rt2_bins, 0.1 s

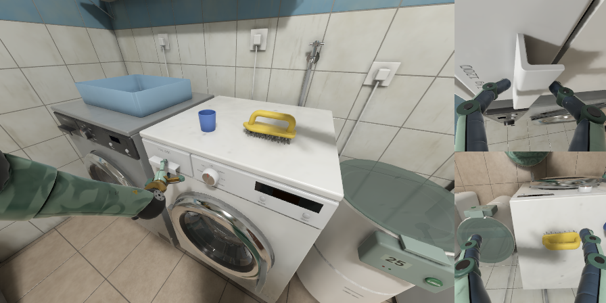R 358 11 1147, 0 0 -100, 0 100 0, 83, tips 0 -50 96, 0 49 97. L 364 399 755, 80 57 -21, -17 -13 -98, 34, tips 0 22 96, 0 -22 97. Camera 111 42 1085, 74 38 -56, 46 -89 0

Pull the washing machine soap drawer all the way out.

0 128 128 128 128 128 128 0 128 128 128 128 128 128 128 128 128 128 128 128 183 128 124 126 128 134 126
